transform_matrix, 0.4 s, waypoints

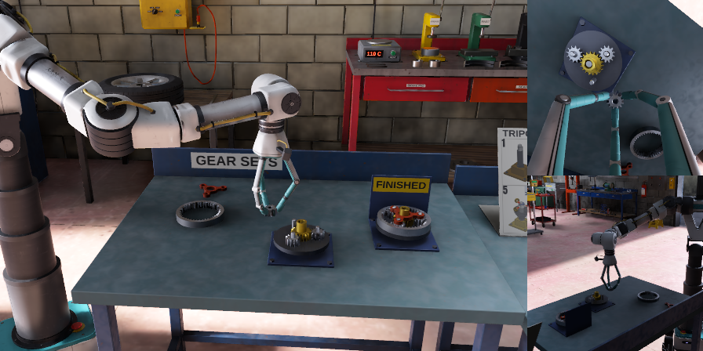R 544 -515 97, -1 1 -100, -83 56 1, 26, tips 0 -19 198, 16 10 199, -17 10 199. Base. Camera -15 -1494 660, 45 81 -39, 87 -49 -1
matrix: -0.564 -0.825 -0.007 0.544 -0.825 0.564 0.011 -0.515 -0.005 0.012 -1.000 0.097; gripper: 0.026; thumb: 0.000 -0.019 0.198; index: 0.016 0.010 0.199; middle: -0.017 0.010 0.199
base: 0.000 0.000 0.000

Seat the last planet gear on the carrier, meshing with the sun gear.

matrix: -0.564 -0.826 0.001 0.591 -0.826 0.564 0.001 -0.547 -0.001 -0.001 -1.000 0.093; gripper: 0.011; thumb: 0.000 -0.007 0.195; index: 0.001 -0.002 0.193; middle: -0.001 0.002 0.194
